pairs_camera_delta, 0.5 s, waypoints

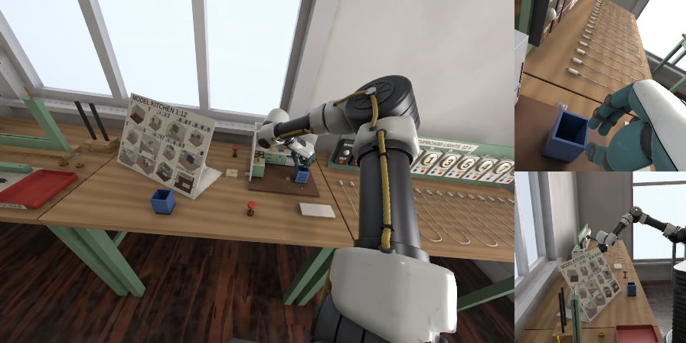R 181 -34 709, 7 68 73, 98 7 -16, 14, tips 15 32 124, 24 61 125, 7 62 125, -10 40 66, -22 38 59. Base. Head -45 30. Camera 503, 13 -79 -61

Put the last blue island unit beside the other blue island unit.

position x=-2 y=+12 z=-66 rotation rx=-2.6 ry=+5.4 rz=+6.7 grip=-1 thumb thumb_x=+0 thumb_y=+0 thumb_z=+0 index index_x=+0 index_y=+0 index_z=+0 middle middle_x=+0 middle_y=+0 middle_z=+0 ring ring_x=+0 ring_y=+0 ring_z=-1 little little_x=+0 little_y=+0 little_z=+0 | base forward=+0 left=+0 turn_left=+0.0
